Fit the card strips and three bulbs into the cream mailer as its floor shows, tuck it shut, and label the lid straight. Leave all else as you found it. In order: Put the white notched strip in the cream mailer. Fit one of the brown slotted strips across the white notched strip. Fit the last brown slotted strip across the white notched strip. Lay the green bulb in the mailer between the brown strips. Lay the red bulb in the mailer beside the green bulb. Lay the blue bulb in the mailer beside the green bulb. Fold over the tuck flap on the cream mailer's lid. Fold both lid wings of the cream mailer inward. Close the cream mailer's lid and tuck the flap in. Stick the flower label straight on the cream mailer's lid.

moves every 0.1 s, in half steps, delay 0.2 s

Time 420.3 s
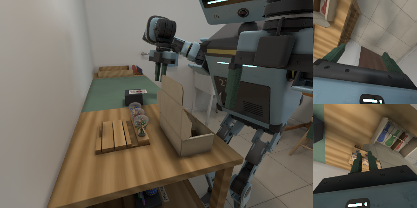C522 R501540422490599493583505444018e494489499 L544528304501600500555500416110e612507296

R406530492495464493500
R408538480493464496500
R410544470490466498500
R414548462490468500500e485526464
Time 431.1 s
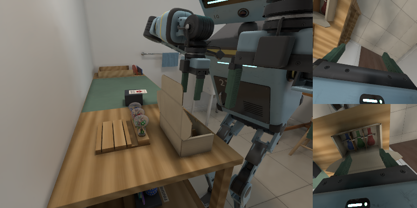C522 R529538377502600500530499405082e500485447 L544528304501600500555500416110e612507296

R474426477501490465500
R454440495498484467500
R433456517495478473500
R418476535493474482500
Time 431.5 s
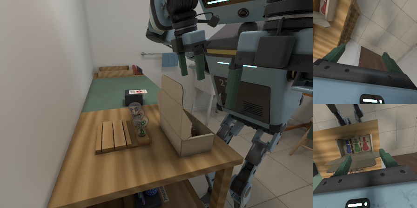C522 R526520371529596502535492407082e501487443 L544528304501600500555500416110e612507296

R409500547491470496500
R411526550489468506500e475512544
R418548543487466514500e478504549
R431564531488468518500e480512539
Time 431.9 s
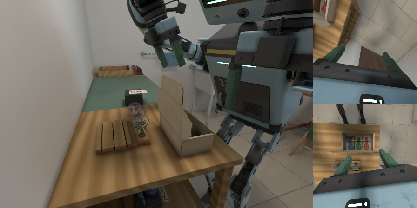C522 R508517379537593504553482417082e496491450 L544528304501600500555500416110e612507296

R440578517491470523500e484522531
R448590504493472525500e486530522
R456596495493474525500e486538509
R464602487493476523500e489538504
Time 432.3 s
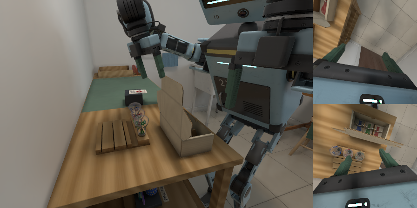C522 R495530384525597504571484431082e493493456 L544528304501600500555500416110e612507296

R471602480493478523500e492538498
R480588480494480519500e493542495
R487566485495486513500e495538493
R490536490496492509500
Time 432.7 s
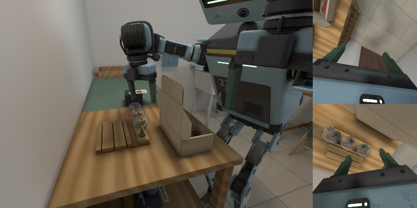C522 R486554382506600502585496448082e491504456 L544529304501600500555500416110e612507296

R497516495
R500502498
hold
hold
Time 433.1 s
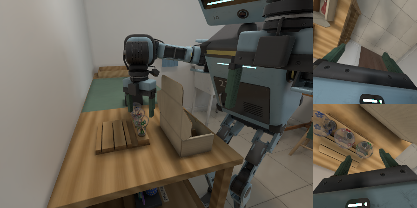C522 R485561380500600500588500452082e490507456 L544528304501600500555500416110e612507296

hold
R500520502
R499542504
R499550504
R501542504
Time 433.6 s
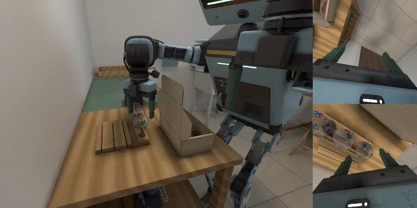C522 R484565380500600500588500452082e490509456 L544528304501600500555500416110e612507296

R502526502
hold
hold
R500500500500500500474
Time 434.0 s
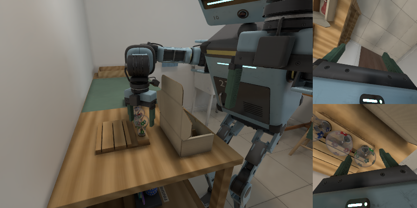C522 R485571381500600500588500452082e489512456 L544528304501600500555500416110e612507296

hold
hold
hold
R500496500 L502500502500502500460
R500480500 L506498509499506504460e517490497
